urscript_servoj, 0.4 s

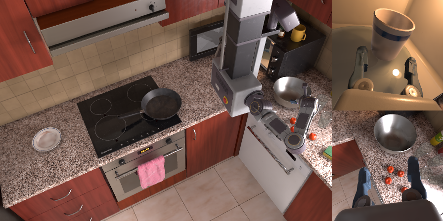R joints 149 89 57 137 53 -27 68, 315 -195 253, 32 69 -65, 94 -14 31, 72. L joints 68 61 57 50 -41 -19 108, 537 467 64, 92 -29 -26, -30 -95 0, 72. Torso joints 591. Base. Camera -674 -1037 1536, 15 62 -77, 95 -31 -6
servoj([2.5967, 1.5478, 0.9930, 2.3970, 0.9329, -0.4784, 1.1953]) # right
rq_move(0) # right
servoj([1.1870, 1.0700, 1.0000, 0.8748, -0.7102, -0.3403, 1.8817]) # left
rq_move(0) # left
set_torso([0.591])
set_base([0.000, 0.000, 0.0000])

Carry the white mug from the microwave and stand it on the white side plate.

servoj([2.5967, 1.5477, 0.9930, 2.3959, 0.9332, -0.4788, 1.1943]) # right
servoj([0.9807, 0.7894, 1.4231, 0.3144, -0.5931, -0.7656, 1.8260]) # left
